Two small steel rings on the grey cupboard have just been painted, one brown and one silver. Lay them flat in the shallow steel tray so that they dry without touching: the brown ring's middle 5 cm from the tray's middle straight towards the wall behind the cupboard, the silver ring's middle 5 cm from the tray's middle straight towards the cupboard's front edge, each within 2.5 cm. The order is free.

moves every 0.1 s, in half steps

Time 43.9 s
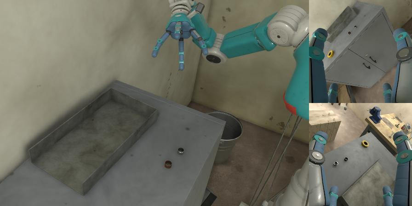C539 R523618454498540408403520511126t500427623i572500623m500572623r428500623e567649524 L626634357429543556559493581126t500573623i573500623m500427623r427500623e720655339

R500498500t500501500i499500500m500499500r501500500 L500498500
Rt500502500i497500501m500497501r503500501
Rt500514504i484500504m500484504r516500504
Rt500515504
Rt500513503i484500503m500484503r516500503
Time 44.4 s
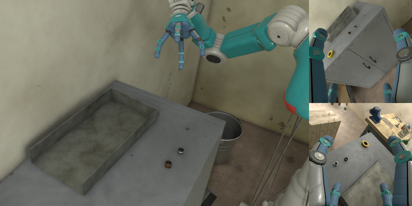C539 R523618454498540408403520511115t500436626i564500626m500564626r436500626e567649524 L626634357429543556559493581126t500573623i573500623m500427623r427500623e720655339

Rt500508501i484500502m500484502r516500502
Rt500506500i484500501m500484501r516500501
Rt500506499i484500500m500484500r516500500
Rt500506499i484500499m500484499r516500499
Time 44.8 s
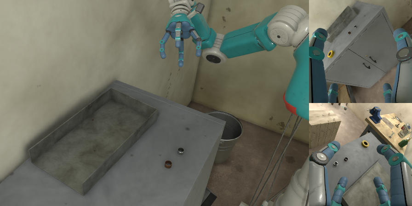C539 R523618454498540408403520511081t500449627i542500628m500542628r458500628e567649524 L626634357429543556559493581126t500573623i573500623m500427623r427500623e720655339

Rt500508498i486500498m500485498r514500498
Rt500510498i490500498m500485497r510500498
Rt500510497i493500498m500485497r507500498
Rt500507498i494500498m500486496r506500498
